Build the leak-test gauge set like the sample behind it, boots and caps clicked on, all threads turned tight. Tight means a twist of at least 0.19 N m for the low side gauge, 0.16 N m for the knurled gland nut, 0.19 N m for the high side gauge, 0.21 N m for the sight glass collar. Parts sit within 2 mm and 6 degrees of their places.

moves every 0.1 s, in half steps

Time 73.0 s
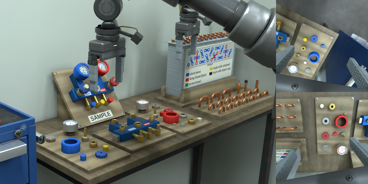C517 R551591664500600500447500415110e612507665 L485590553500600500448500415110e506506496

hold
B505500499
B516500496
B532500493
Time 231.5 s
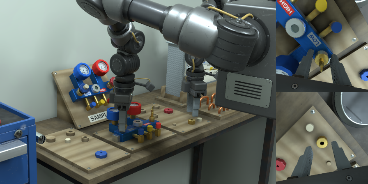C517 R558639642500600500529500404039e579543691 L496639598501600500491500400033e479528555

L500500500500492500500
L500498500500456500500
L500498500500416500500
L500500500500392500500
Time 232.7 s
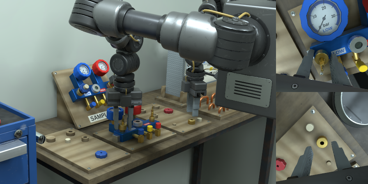C517 R558639642500600500529500404039e579543691 L496639598500600500595500531033e474540550

L500500500500388500500
L499500498500388500500
L500500500500388500500e498514497
L500500500500390500500
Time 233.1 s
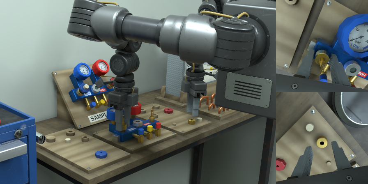C517 R558639642500600500529500404039e579543691 L496639599501600500544499590033e472544549

L500498500500390500500e501494502
L500500500500388500500
L501498502500390500500e501498502
L502502499499390498500e501496502
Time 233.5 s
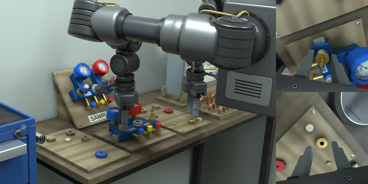C517 R558640642500600500529500404039e579543691 L496639599500600500467500595033e472545548

R500498500 L500498500500390500500
L500498500500390500500e499502498
L501502497500390500500e500496500
L500498500500390500500
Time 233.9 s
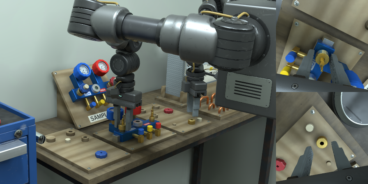C517 R558639642500600500529500404039e579543691 L496639598500600501410500543033e472544549

L500498500499390498500e499504498
L500500500499390498500e501496502
L500500500500390500500
L500500500500388500500
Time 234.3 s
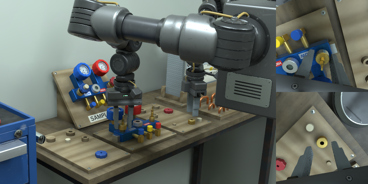C517 R558639642500600500529500404039e579543691 L496639599500600500406500467033e473544549

L502500499500394500500e497518495
L499500498500434500500
L500500500500474500500
hold
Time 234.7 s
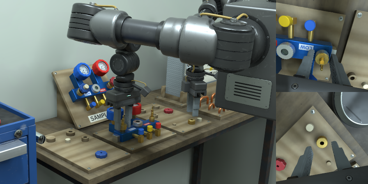C517 R558639642500600500529500404039e579543691 L496639598500600500426500433033e472547548

L502500499500500500483
hold
hold
hold
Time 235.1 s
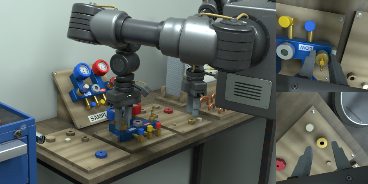C517 R558639642500600500529500404039e579543691 L496639598500600500426500433027e472547548

hold
hold
L501500502500508500500
L501500502500546500500
L501500502500590500500e505478508
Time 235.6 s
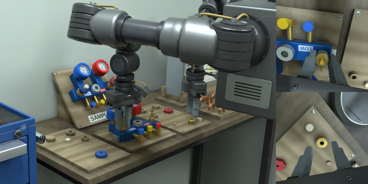C517 R558639642500600500529500404039e579543691 L496639598500600500418500442026e472546548

L501500502500614500500
L501500502500616500500
L501500502500616500500
L501500502500618500500
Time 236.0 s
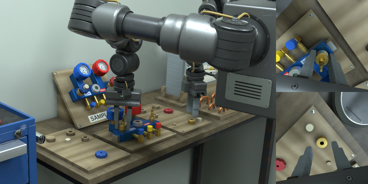C517 R558639642500600500529500404039e579543691 L496639598500600500402500520026e473542549

L501500502500618500500e509472511
L503500501500618500500
L503500501500618500500
L503500501500618500500
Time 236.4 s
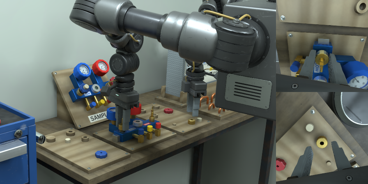C517 R558639642500600500529500404039e579543691 L496639598500600500449500586026e475537551

L503500501500618500500e510474512
L503500501500618500500
L503500501500618500500
L504500500500618500500
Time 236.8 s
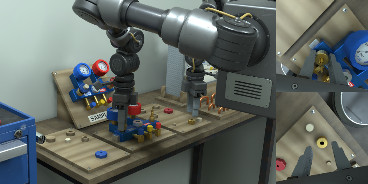C517 R558639642500600500529500404039e579543691 L496639599500600500530500595026e476532553

L504500500500618500500e512476511
L504500500500618500500e506488506
L503500498500618500500
L503500498500618500500e499500498
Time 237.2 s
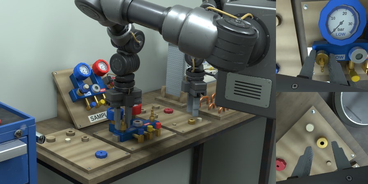C517 R558639642500600500529500404039e579543691 L496639599500600500591500541026e478529555

L503500498500618500500e499502498
L502500499500618500500
L502500499500618500500e496506498
L502500499500618500500
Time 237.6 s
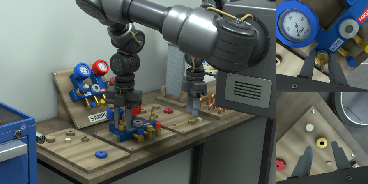C517 R558639642500600500529500404039e579543691 L496639599500600500592500460026e478529555

L502500499500618500500e495508496
L501500497500618500500
L502500499500618500500e499502498
L500500500500610500500e500500500
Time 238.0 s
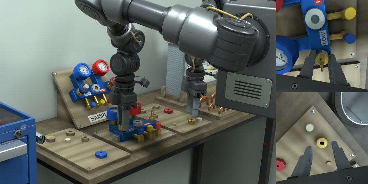C517 R558639642500600500529500404039e579543691 L496639599500600500531500405026e478530555

L500500500500570500500
L500500500500530500500
hold
hold
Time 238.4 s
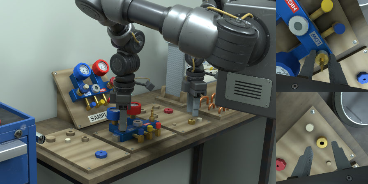C517 R558639642500600500529500404039e579543691 L496639598500600500500500400026e478529555

L500500500500498500510
L500500500500500500507
L500500500500500500500
hold
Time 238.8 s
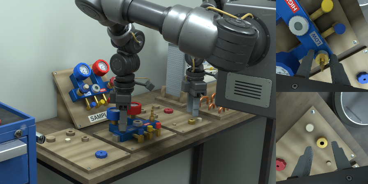C517 R558639642500600500529500404039e579543691 L496639599500600500500500400033e478529555

L500500500500492500500
L500500500500454500500
L500498500500410500500
L499498498500388500500
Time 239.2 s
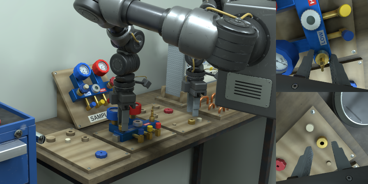C517 R558639642500600500529500404039e579543691 L496639599500600500541500409033e477531554

L500500500500384500500
L500502500500382500500
L500500500500382500500
L502500499500382500500
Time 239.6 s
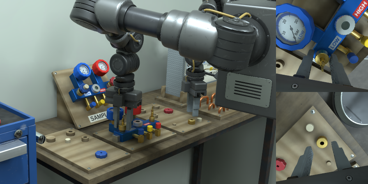C517 R558639642500600500529500404039e579543691 L496639599500600500595500469033e474537551

L502500499500382500500e493518493
L500500500500382500500
L500500500500382500500
L501500502500382500500
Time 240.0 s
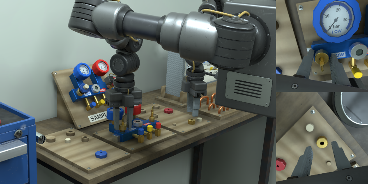C517 R558639642500600500529500404039e579543691 L496639598501600500586499550033e473542549

L500500500500384500500
L500500500500382500500e497516495
L502500499500382500500e499504498
L500498500500384500500e501492502
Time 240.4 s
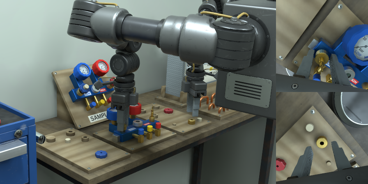C517 R558639642500600500529500404039e579543691 L496639598500600500521499598033e472545548

L500498500500382500500
L500500500500382500500e501498502
L502502499499382498500e501498502
L500500500499384498500
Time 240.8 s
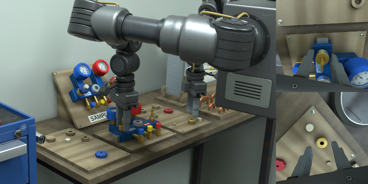C517 R558639642500600500529500404039e579543691 L496639598500600500441500581033e472544549

L500500500500384500500e501498502
L500500500500382500500
L500498500500382500500e500498500
L502500499500382500500e501494502
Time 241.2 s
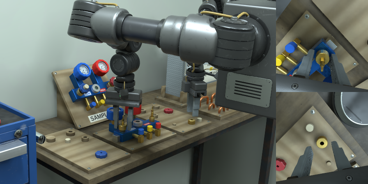C517 R558639642500600500529500404039e579543691 L496639598500600500401500510033e472545548

L500500500500382500500
L500500500500384500500e499510498
L500500500499390498500
L500500500500428500500
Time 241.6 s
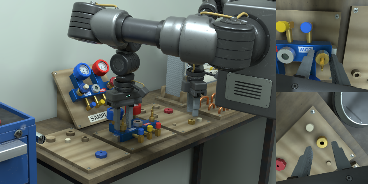C517 R558639642500600500529500404039e579543691 L496639599500600500423500437033e472546548

L500500500
L500500500500496500500
L500498500500500500483
hold
hold
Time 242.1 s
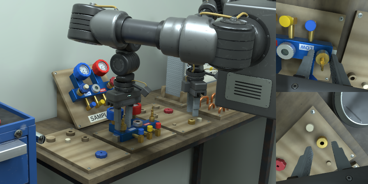C517 R558639642500600500529500404039e579543691 L496639599500600500426500432033e472547548

hold
hold
hold
L502500499500508500500
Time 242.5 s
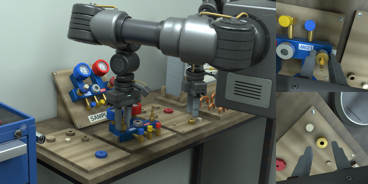C517 R558639642500600500529500404039e579543691 L496639598500600500426500433026e472547548

L502500499500548500500
L502500499500590500500
L502500499500612500500e503476505
L502500499500616500500
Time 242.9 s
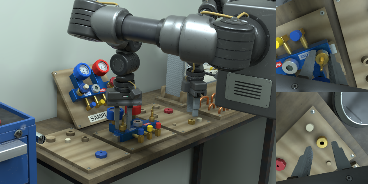C517 R558639642500600500529500404039e579543691 L496639598500600500401500489026e472544549

L503500501500618500500
L502500499500618500500e508478509
L502500499500618500500
L502500499500616500500
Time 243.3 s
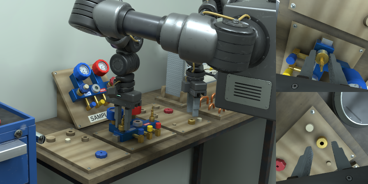C517 R558639642500600500529500404039e579543691 L496639598500600500425500567026e474540550

L502500499500616500500e510478512
L502500499500618500500
L502500499500618500500
L502500499500618500500e510478512
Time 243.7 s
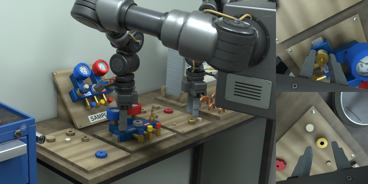C517 R558639642500600500529500404039e579543691 L496639598500600500499500600026e475535552

L502500499500618500500
L502502499500618500500
L502500499500618500500e512478511
L502500499500618500500e507488507
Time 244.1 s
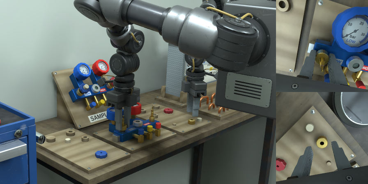C517 R558639642500600500529500404039e579543691 L496639598500600500574500568026e477531554

L502500499500618500500
L502500499500618500500e501498502
L502500499500618500500e499502498
L502502499500618500500
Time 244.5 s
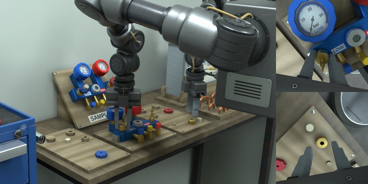C517 R558639642500600500529500404039e579543691 L496639598500600500599500490026e478530554

L502500499500618500500e500502500
L502500499500616500500
L502500499500616500500e494510494
L502500499500618500500
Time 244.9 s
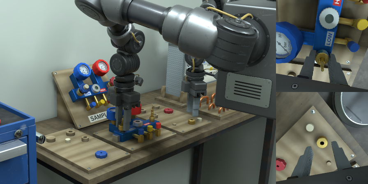C517 R558639642500600500529500404039e579543691 L496639598500600500560500420026e478530555

L502500499502618499500e498504497
L502500499500610500500e500502500
L502500499500570500500
L502500499500528500500
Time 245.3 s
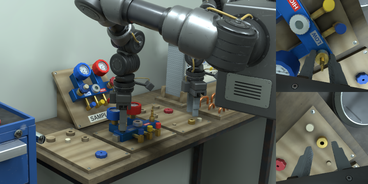C517 R558639642500600500529500404039e579543691 L496639598500600500501500400026e478530554

hold
hold
L502500499502500499510
L502500499500500500507
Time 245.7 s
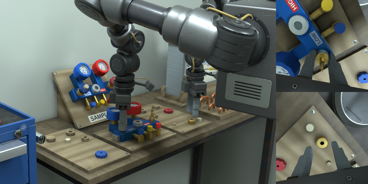C517 R558639642500600500529500404039e579543691 L496639598500600500500500400026e478530554

hold
L500500500500498500500
L498500501502490499500
L498500501502452499500
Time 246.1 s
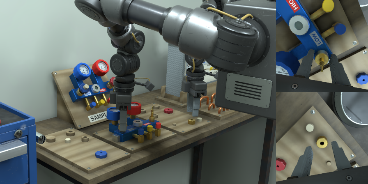C517 R558639642500600500529500404039e579543691 L496639598500600500505500400033e478530554

L500500500500410500500
L500500500500388500500
L502500499500384500500
L500500500500384500500
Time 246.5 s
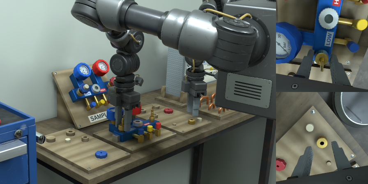C517 R558639642500600500529500404039e579543691 L496639598500600500574500433033e475535552

L500500500500382500500
L500500500500382500500
L500500500500382500500e493518493
L500500500500384500500
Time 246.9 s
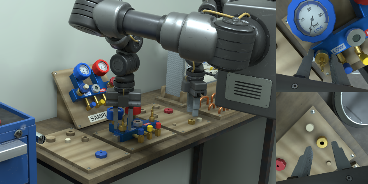C517 R558639642500600500529500404039e579543691 L496639598500600500599500511033e474540550

L500500500500384500500
L500500500500382500500
L500500500500382500500
L500500500500382500500e498514497
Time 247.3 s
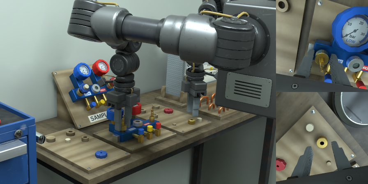C517 R558639642500600500529500404039e579543691 L496639598500600500559500581033e472545548

L502500499500382500500e501496502
L500500500500382500500
L503500501500384500500e500508500
L500500500499384498500e501496502
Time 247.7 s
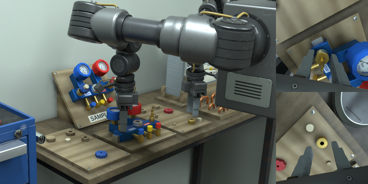C517 R558639642500600500529500404039e579543691 L496639599500600500479500598033e472546548

L500498500500382500500
L500498500500382500500e499502498
L502500499500382500500e501496502
L500500500500382500500e501498502
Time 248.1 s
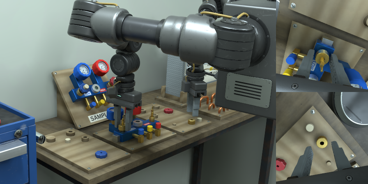C517 R558639642500600500529500404039e579543691 L496639598500600500413500550033e472545549

L500500500500382500500e500504500
L500502500499382498500e501498502
L500500500500382500500
L502500499500382500500e498510497
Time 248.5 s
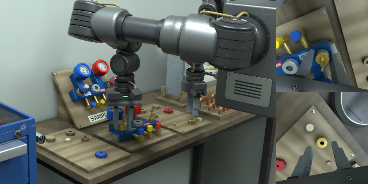C517 R558639642500600500529500404039e579543691 L496639599500600500405500469033e472545549

L502500499500392500500
L498498501500430500500
L500500500500472500500
L500500500
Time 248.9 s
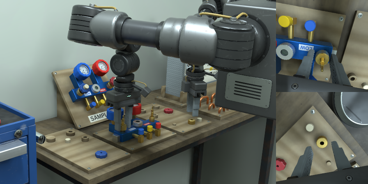C517 R558639642500600500529500404039e579543691 L496639598500600500426500432033e472548548

L500500500500500500483
hold
hold
hold
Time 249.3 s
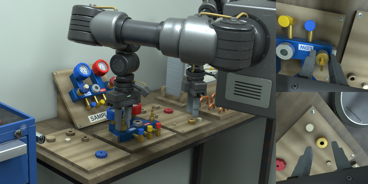C517 R558639642500600500529500404039e579543691 L496639598500600500426500432027e472548548

L503500501500508500500
L503500501502548499500
L503500501502590499500e501482502
L502500499500612500500
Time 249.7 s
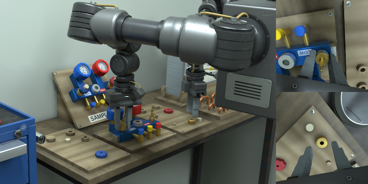C517 R558639642500600500529500404039e579543691 L496639598500600500405500468026e472546548

L502500499500616500500
L502500499500618500500e503476505
L503500501500616500500
L503500501500616500500
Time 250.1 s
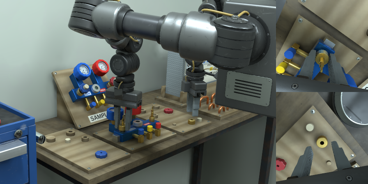C517 R558639642500600500529500404039e579543691 L496639598500600500412500548026e473541550

L503500501500616500500
L503500501500616500500e507476507
L503500501500616500500
L502500499500616500500
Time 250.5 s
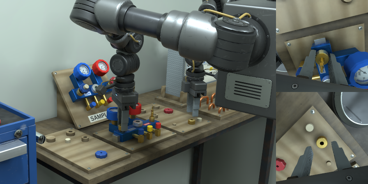C517 R558639642500600500529500404039e579543691 L496639598500600500476500597026e474537551

L502500499500618500500e508476509
L502500499500618500500
L502500499500618500500e513472513
L500500500500618500500
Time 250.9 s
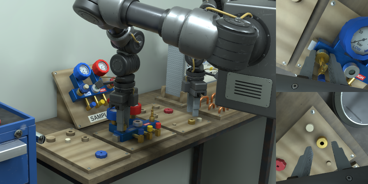C517 R558639642500600500529500404039e579543691 L496639598500600500555500583027e476532553

L500500500500620500500
L501498502500618500500e504492502
L501498502500610500500
L501498502502572499500
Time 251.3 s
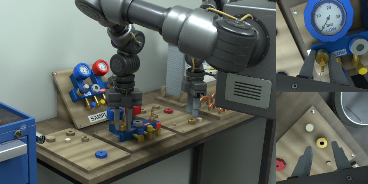C517 R558639642500600500529500404039e579543691 L496639598500600500598500520027e478530555

L501498502502530499500
L501498502500506500500
hold
hold
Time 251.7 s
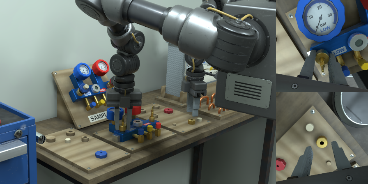C517 R558639642500600500529500404039e579543691 L496639598500600500599500515026e478529555

R500516500
R500532500 L501498502500500500512
R502540499
R500536500
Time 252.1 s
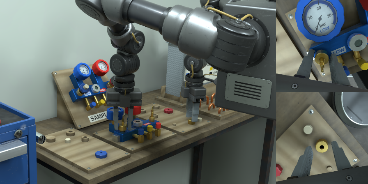C517 R558646642500600500529500404039e579547691 L496639599500600500599500515038e478529555

R502526499
R500512500
hold
hold
